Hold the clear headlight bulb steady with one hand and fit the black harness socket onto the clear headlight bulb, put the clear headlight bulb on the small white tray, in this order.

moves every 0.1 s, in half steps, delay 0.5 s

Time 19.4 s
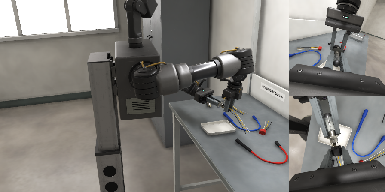C521 R599655588487598516576499565029e588573521 L591650597563521426424500435018e503648692

R494496506
R494496506
R494498506501500502500
R493498508501500502500
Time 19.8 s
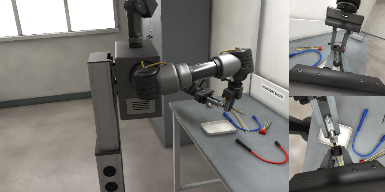C521 R599655588486598515577501564029e588572521 L592650597563521426424500435018e503648692

R493498508 L503500496
R491498509 L505500493
R491498509 L506502490
R492498507 L505502493
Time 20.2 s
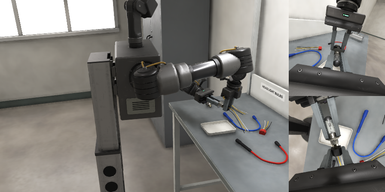C521 R598654589486598515577501564029e587572522 L592650597563521426424500435018e503647692

L505502493
hold
hold
hold
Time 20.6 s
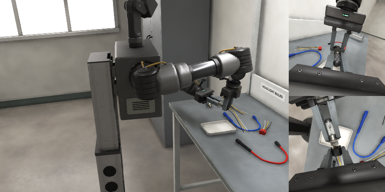C521 R598654590486598515577502563029e587572523 L592650597563521425424500435018e503647692

R497498504 L502500499
R498498501501500502514 L498500501
R499498498501500502510
hold
L500500500
R502500499
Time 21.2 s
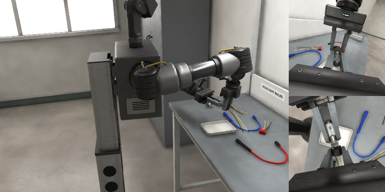C521 R598654590486598514577502563029e587572523 L592650597563521425424500435018e503648692

R507502492
R512504484500498500500
R516504480
R515504482502498499500
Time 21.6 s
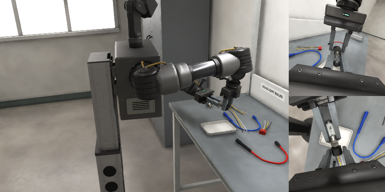C521 R597654590485598515577502564043e587572523 L591650597563521426424500435018e503648692

R509504488
hold
hold
R500498500500500500482
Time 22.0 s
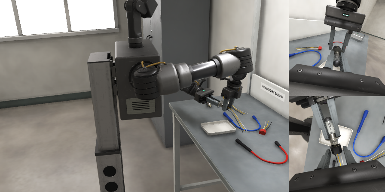C521 R599654588485598515577502564039e588572522 L592650597563521426424500435018e503648692

hold
hold
R500500500
hold
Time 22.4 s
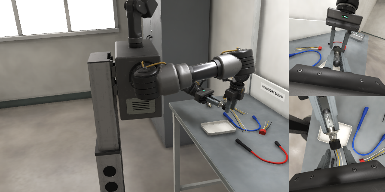C521 R601655586485598516576501565039e588573520 L592650597563521426424500435018e503648692

hold
hold
R496498502
R494498506
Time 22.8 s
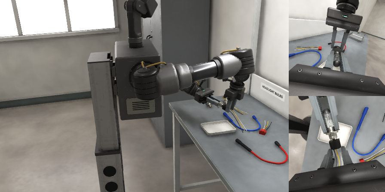C521 R601655586485598516576501565022e588573520 L592650597563521426424500435018e503648692

R491498509 L503500496
R491498509 L503502494
R489496513 L508502489
R486496517 L509502488
R486496519 L510502485
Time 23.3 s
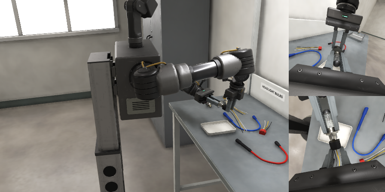C521 R601655586485598516576501565021e588573520 L592650597563521426424500435018e503648692

R482494521 L512502484
R480494522 L513502482
R478494526 L514504481
R477494529 L515504478
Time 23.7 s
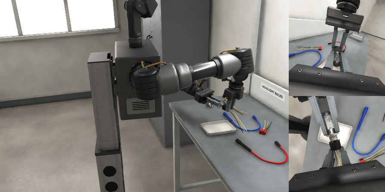C521 R600655587487598514577501564021e588572521 L592650597563521426424500435018e503648692

R475494530 L515504478
R477494529
hold
hold
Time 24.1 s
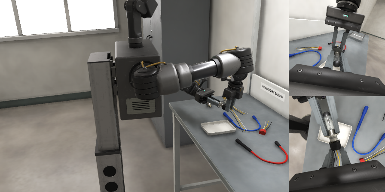C521 R600655587488598513577501563021e588572522 L592650597563521426424500435018e504648692

R484496520 L508502486
R489498513 L503500494
R497500504 L499500498
R503502496505498504522 L498498501
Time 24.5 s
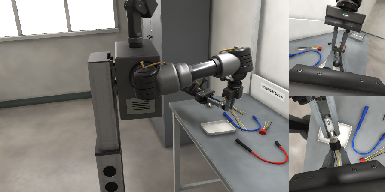C521 R600655587488599512577501563021e587572523 L592650596563521426424500435018e504648691

R503502494 L498498501
hold
hold
hold
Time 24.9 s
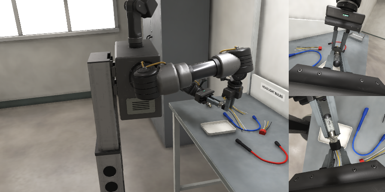C521 R599655588487598514577501564021e587572522 L592650597564521426424500435018e504648692

hold
hold
R495498507
R486496517499502498500
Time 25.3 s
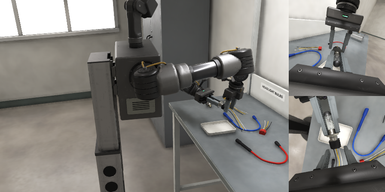C521 R600655587485598515576501565044e588573521 L592650597563521426424500435018e503648692

R481494524498502496500
R482494521
R489496513
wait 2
R500500500500500500460
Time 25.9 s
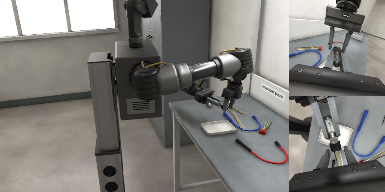C521 R598654589486598515577501564043e588573522 L592650597563521426424500435018e503648692

R500500500500500500460
R498500501500500500460
R500500500500500500465
hold
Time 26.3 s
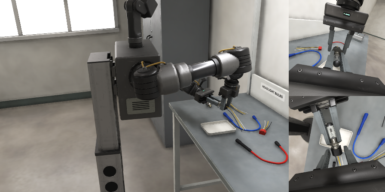C521 R596654591487598515577501564043e587572524 L592650597563521426424500435018e503648692

hold
hold
R501500497 L498500501
R503500496 L497498504
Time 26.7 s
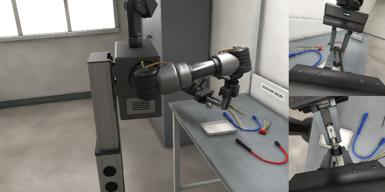C521 R596654591487598514577501564030e587572525 L592650597563521426424500435018e503648692

R504500495 L496498505
hold
R505500493
hold
L496500505
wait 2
R503500496 L498500501500500500521
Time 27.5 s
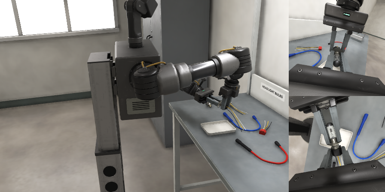C521 R596654592486598515577501564029e587572524 L592650597563521426424500435018e503647692

R501500497 L500500500
R500500500 L500500500
hold
R503500496 L496500505
R508500489 L491498509
R515500482500496500500 L481494520
R519500480499490498500 L472490529
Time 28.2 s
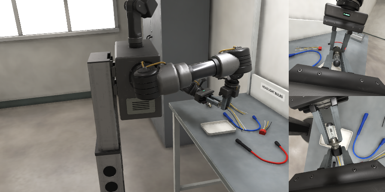C521 R597654591487598515577501564029e587572524 L592650597563521426424500435031e503648692

R518494488498480496500 L467484539
R511490496497468495500 L463478545
R505490509498456492500 L462474543
R499494519498448492500 L467474539
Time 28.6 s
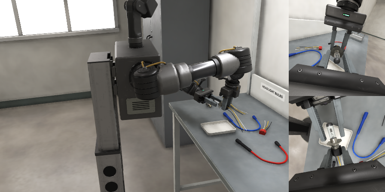C521 R597654591487598514577501564029e587572524 L591650598563521426424500435039e502647693

R498502522496446493500 L476478527
R498514522496446493500 L486486517
R497532520496452493500 L495492507
R493548517497460495500 L498496501
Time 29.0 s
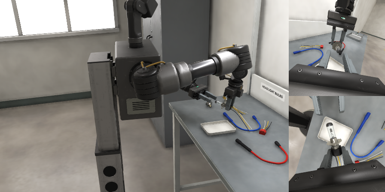C521 R601653588487599511564500577029e586570525 L584646607564521426424500435039e495640701

R491564512496472497500
R489572508499482498500
R486572503
R489564501
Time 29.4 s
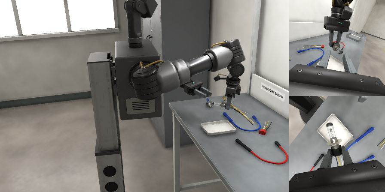C521 R600654593489599504531499595029e582567535 L579643612563521426424500435039e490632707

R491546500500500500500
R494530501
R496514500
hold
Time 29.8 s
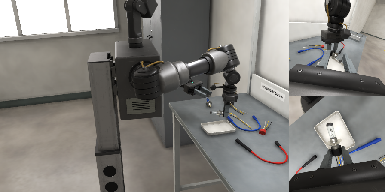C521 R598668595490600500513501599029e579574542 L579642612563521426424500435039e489631707

hold
hold
hold
hold
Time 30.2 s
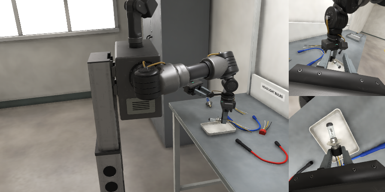C521 R597676595490600500513501599029e579581543 L579642612563521426424500435039e489631707

R501498497
hold
hold
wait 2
R498510501501498502500
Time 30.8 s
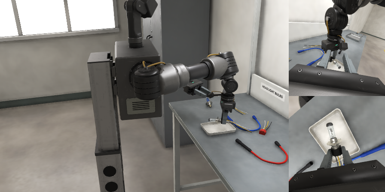C521 R597677595491600500513501599029e579581543 L579642612563521426424500435039e489631707

R499522503
R497532504
R499534503501500502500
R498526501
R498516501
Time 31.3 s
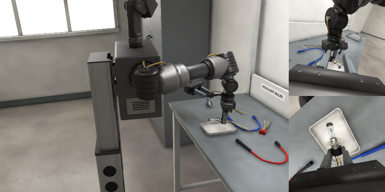C521 R597677595491600501513501599029e579581543 L579642612563521426424500435039e489631707

R500506500
hold
hold
R499500498500500500521
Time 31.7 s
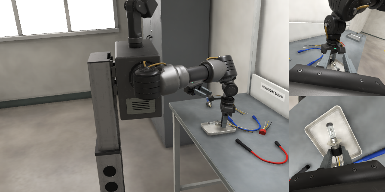C521 R597682595489599501512501599029e578586545 L579642612563521426424500435039e489631707

hold
hold
hold
hold
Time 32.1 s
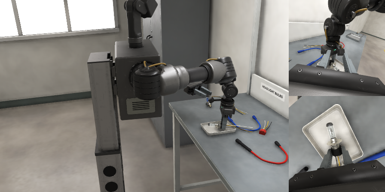C521 R596684596489599501512500599029e578587545 L579642612563521426424500435039e489631707

hold
R500496500
R500490500
R502478499e503478496
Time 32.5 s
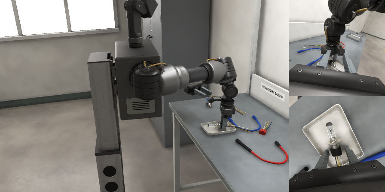C521 R596684595489599501512500599050e578587545 L579642612563521426424500435039e489631707

R502466499e504466495
R502450499
R502436499
R504430498
R504434498
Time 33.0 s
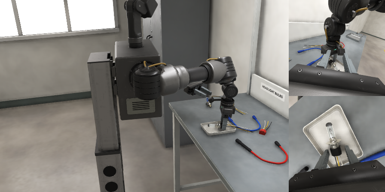C521 R596683596489599501512500599050e578587545 L579642612563521426424500435039e489631707

R502448499
R502462499
R501478502
R500490500
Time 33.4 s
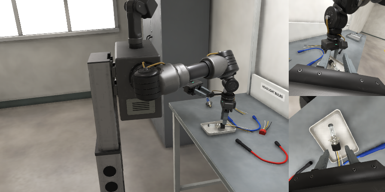C521 R597674596489599501512500599050e579579543 L579642612563521426424500435039e490632707

hold
hold
hold
hold
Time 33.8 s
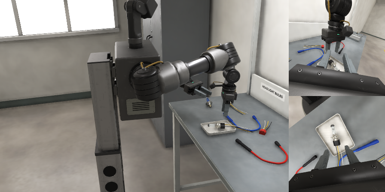C521 R597663595489599501512500599050e579571542 L579642612563521426424500435039e490632707

hold
hold
hold
hold
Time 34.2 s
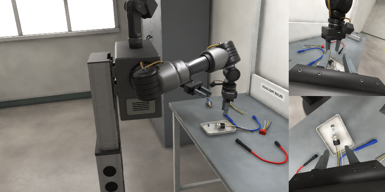C521 R597662595489599501512500599050e579570542 L579642612563521426424500435039e490632707

hold
R500500500
hold
hold
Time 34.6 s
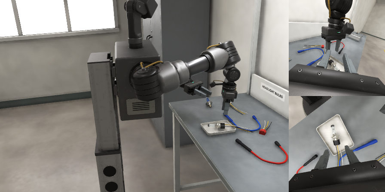C521 R597662595489599501512500599050e579570542 L579642612563521426424500435039e490632707

hold
hold
hold
hold
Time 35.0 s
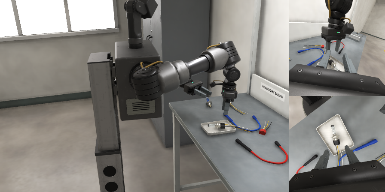C521 R597662595489599501512500599050e579570542 L579642612563521426424500435039e490632707

done
